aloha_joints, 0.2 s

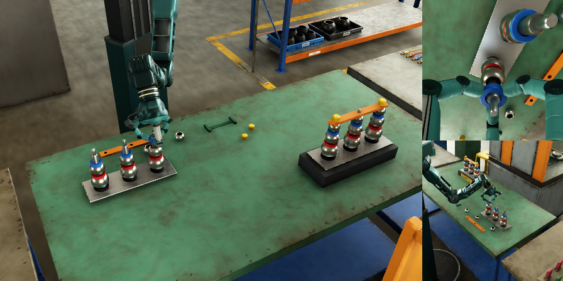R joints 60 30 102 18 -95 159, 349 -400 948, 0 0 -100, -85 53 0, 28, tips 0 -22 134, 20 12 134, -20 11 134. Torso joints 677. Base. Camera 1148 -1167 1806, -47 63 -62, 80 60 0
[1.046, 0.520, 1.775, 0.307, -1.657, 2.778, 0.19, 0.000, -0.022, 0.134, 0.020, 0.012, 0.134, -0.020, 0.011, 0.134, 0.677, 0.000, 0.000, 0.000]

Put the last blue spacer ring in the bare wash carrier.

[1.046, 0.492, 1.749, 0.306, -1.604, 2.762, 0.10, 0.000, -0.019, 0.133, 0.015, 0.009, 0.132, -0.015, 0.008, 0.132, 0.677, 0.000, 0.000, 0.000]
